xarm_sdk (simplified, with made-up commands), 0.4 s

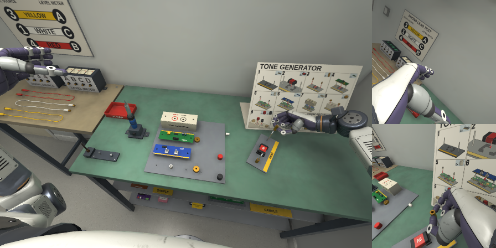R 577 -285 943, -27 72 -64, 94 35 0, 1, tips 17 34 106, 18 57 108, 7 44 66, -10 41 59, -22 41 53. L 443 400 1247, 76 -56 -33, -61 -79 -6, 96, tips 15 12 123, 21 -106 124, 4 -106 125, -13 -107 122, -28 -104 102. Base. Camera 127 12 1446, 64 10 -76, 15 -99 0
right.set_servo_cartesian([576.9, -285.1, 942.5, -179.9, -50.1, 110.3])
right.set_gripper_position(10)
right.move_thumb(17.4, 34.2, 106.1)
right.move_index(18.5, 56.9, 107.6)
right.move_middle(6.6, 43.8, 66.4)
right.move_ring(-10.0, 41.5, 59.3)
right.move_little(-21.5, 41.1, 53.3)
left.set_servo_cartesian([442.8, 399.9, 1247.1, -169.3, -70.2, -47.5])
left.set_gripper_position(850)
left.move_thumb(15.0, 12.0, 123.1)
left.move_index(21.1, -105.6, 124.2)
left.move_middle(4.0, -106.2, 125.3)
left.move_ring(-12.6, -106.9, 121.5)
left.move_little(-28.2, -104.4, 102.2)
base.move(0.0, 0.0, 0.0)

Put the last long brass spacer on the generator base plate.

right.set_servo_cartesian([576.9, -284.7, 936.3, -179.7, -49.8, 110.1])
right.set_gripper_position(0)
right.move_thumb(17.7, 36.9, 104.9)
right.move_index(19.0, 54.3, 106.8)
right.move_middle(6.6, 43.9, 66.6)
right.move_ring(-10.1, 41.6, 59.5)
right.move_little(-20.7, 40.2, 53.0)
left.set_servo_cartesian([442.6, 400.1, 1247.1, -169.3, -70.2, -47.5])
base.move(0.0, 0.1, 0.0)
